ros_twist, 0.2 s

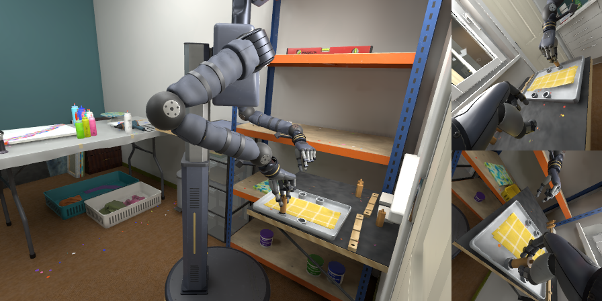R 206 -247 67, 25 -18 -95, 65 76 3, 14, tips 16 31 124, 24 59 125, 7 60 125, -10 43 56, -22 42 51. L 367 14 90, 1 -44 -90, -4 90 -44, 21, tips 15 -22 124, 15 -72 125, 7 -43 74, -10 -40 66, -21 -39 60. Base. Camera -49 -1012 482, 6 95 -29, 100 -5 4

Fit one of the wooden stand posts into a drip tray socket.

right_twist: {linear: {x: -0.006, y: -0.001, z: -0.005}, angular: {x: 0.05, y: 0.11, z: 0.00}}
right_gripper: {position: 0.000}
right_thumb: {thumb_x: 0.000, thumb_y: 0.000, thumb_z: 0.000}
right_index: {index_x: 0.000, index_y: 0.000, index_z: 0.000}
right_middle: {middle_x: 0.000, middle_y: 0.000, middle_z: 0.000}
right_ring: {ring_x: 0.000, ring_y: 0.000, ring_z: 0.000}
right_little: {little_x: 0.000, little_y: 0.000, little_z: 0.000}
left_twist: {linear: {x: 0.000, y: 0.000, z: 0.000}, angular: {x: 0.00, y: 0.00, z: 0.00}}
left_gripper: {position: 0.021}
left_thumb: {thumb_x: 0.000, thumb_y: 0.000, thumb_z: 0.000}
left_index: {index_x: 0.000, index_y: 0.000, index_z: 0.000}
left_middle: {middle_x: 0.000, middle_y: 0.000, middle_z: 0.000}
left_ring: {ring_x: 0.000, ring_y: 0.000, ring_z: 0.000}
left_little: {little_x: 0.000, little_y: 0.000, little_z: 0.000}
cmd_vel: {linear: {x: 0.000, y: 0.000}, angular: {z: 0.00}}
